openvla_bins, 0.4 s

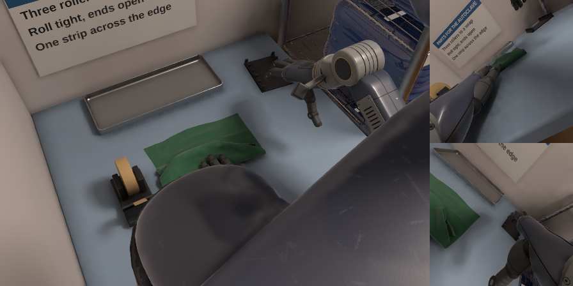R 174 -91 966, 0 58 81, -56 -68 48, 96, tips 15 -37 106, 21 130 107, 4 131 108, -13 130 104, -31 124 84. L 41 129 962, -17 25 95, 41 90 -16, 30, tips 55 -104 74, 27 -144 96, 4 -153 102, -18 -145 97, -40 -123 85. Base. Camera 1643, -3 -62 -78

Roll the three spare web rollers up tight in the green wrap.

128 128 128 128 128 128 255 128 128 128 128 128 128 128 128 128 128 128 128 128 128 128 116 109 143 128 128 128 77 128 128 128 128 128 128 128 128 128 128 128 128 128 128 128 128 128 128
